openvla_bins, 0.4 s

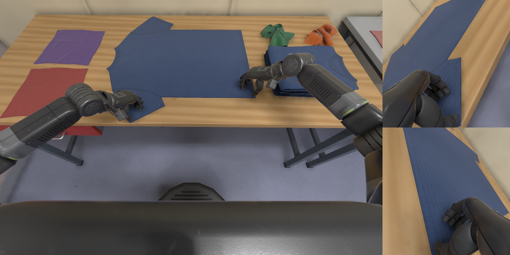R 253 -165 718, 0 46 89, -71 -63 33, 40, tips 15 19 124, 21 74 125, 4 74 125, -12 75 122, -27 77 110. L -229 -58 662, 0 47 88, -50 76 -40, 40, tips 15 -20 124, 21 -74 125, 4 -74 125, -12 -75 122, -28 -77 109. Base. Head 0 60. Camera 1375, 0 -47 -88

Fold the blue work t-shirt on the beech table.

128 130 131 128 128 128 106 128 128 128 128 128 128 128 129 128 128 128 128 128 128 128 128 130 131 128 128 128 105 128 128 128 128 128 128 128 128 128 128 128 128 128 128 128 128 128 128 128 128
